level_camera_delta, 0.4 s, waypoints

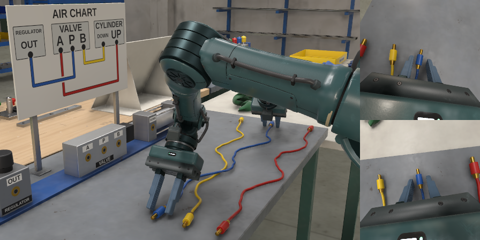R 313 417 1369, 24 77 59, 93 0 -37, 33. L -38 416 776, -29 77 -57, -89 0 46, 33. Base. Camera 433, 0 29 96, 100 0 0

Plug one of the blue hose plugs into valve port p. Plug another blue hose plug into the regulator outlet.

R500502500500500500467 L500503500500500500467 B500500500
